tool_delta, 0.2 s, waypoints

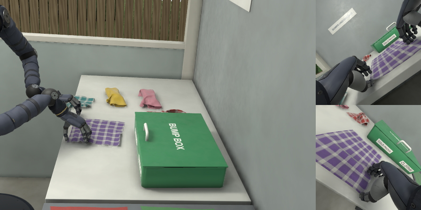R -288 815 1481, 0 100 0, 99 0 14, 65, tips 15 7 124, 21 87 126, 4 87 125, -13 87 122, -27 85 110. L -335 804 1693, 60 80 -2, -80 60 3, 16, tips 15 -31 124, 21 -62 125, 4 -62 125, -13 -62 122, -28 -64 110. Base. Camera 832, 3 39 92, 100 -8 0

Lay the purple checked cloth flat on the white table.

R500501490500500500491t500504500i500495500m500495500r500495500l499499499 L500503494498500500501t500500500i500500500m500500500r500500500l499500500 B500500500
